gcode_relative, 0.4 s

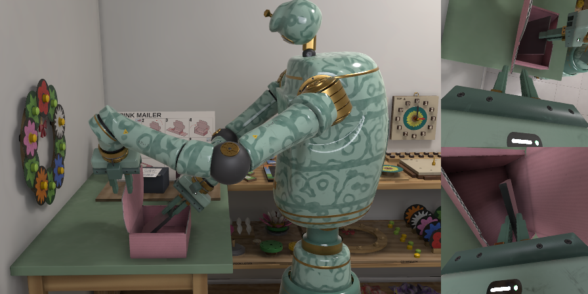R 469 70 90, 75 1 -67, 67 -1 75, 10. L 565 230 218, -1 -50 -87, -100 1 0, 26. Base. Camera 315 1429 600, 0 -97 -22, -100 0 -1

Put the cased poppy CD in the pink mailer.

T1 G91 G1 X-5.1 Y-0.4 Z-10.5 A-0.2 B1.2 C0.0 S25.0
